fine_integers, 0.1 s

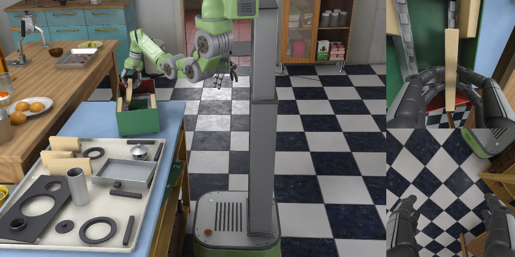R 65 -597 776, 0 0 -100, 69 72 0, 126, tips 18 -74 147, 18 74 147, -18 74 147, -18 -74 147. L 542 -199 939, 28 6 -96, 94 21 28, 16, tips 18 16 145, 18 -16 145, -18 -15 145, -18 16 146. Base. Camera -5 1694 1756, 11 -87 -49, -99 -9 -5
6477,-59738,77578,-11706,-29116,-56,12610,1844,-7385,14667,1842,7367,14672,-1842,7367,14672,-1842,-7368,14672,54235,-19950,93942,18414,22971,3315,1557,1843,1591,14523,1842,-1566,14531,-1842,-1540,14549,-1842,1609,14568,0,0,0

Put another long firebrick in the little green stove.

6455,-59739,77581,-11707,-29118,-56,12610,1844,-7381,14669,1842,7362,14675,-1842,7362,14675,-1842,-7362,14675,54851,-20444,93886,18349,22872,3562,57,1843,-84,13748,1842,945,13330,-1842,1043,13273,-1842,-1086,13226,-6,16,0
